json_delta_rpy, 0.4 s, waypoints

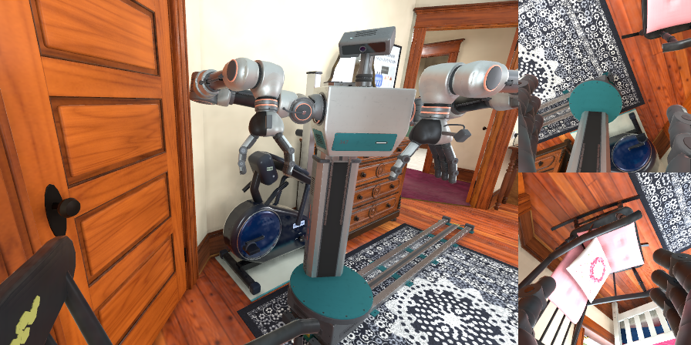R 434 -439 1033, 21 1 -98, 1 100 1, 100, tips 0 -61 145, 23 56 146, 0 56 146, -23 56 146. L 483 -33 1029, 0 0 -100, 0 -100 0, 126, tips 0 76 145, 23 -74 147, 0 -74 147, -23 -74 147. Base. Camera 1051 -526 1206, -95 11 -29, 10 99 3

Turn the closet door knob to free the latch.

{"right": {"position": {"x": -1.3, "y": -41.8, "z": -12.9}, "rotation": {"roll": -0.5, "pitch": -17.0, "yaw": -1.3}, "grip": 0.65, "thumb": {"thumb_x": 0.0, "thumb_y": 9.0, "thumb_z": 0.1}, "index": {"index_x": 0.0, "index_y": -8.0, "index_z": 0.1}, "middle": {"middle_x": 0.0, "middle_y": -8.0, "middle_z": 0.1}, "ring": {"ring_x": 0.0, "ring_y": -8.0, "ring_z": 0.1}}, "left": {"position": {"x": 0.1, "y": -0.4, "z": -0.2}, "rotation": {"roll": 0.1, "pitch": 0.0, "yaw": 0.0}}, "base": {"forward": 0.0, "left": 0.2, "turn_left": 0.0}}
